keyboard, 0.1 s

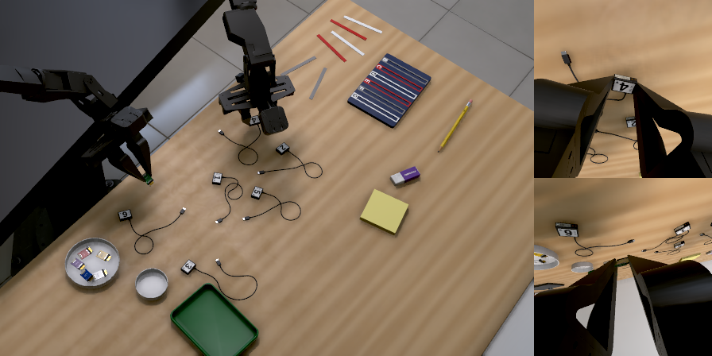R -146 1204 775, 56 70 -44, 63 -1 78, 14. L 65 1248 950, 1 100 5, 93 -3 36, 24. Camera 1279, 6 84 54, 100 -7 0

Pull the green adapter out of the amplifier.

R> a13 r1 s20 x10 L> a1 w1 k1 e4 x10
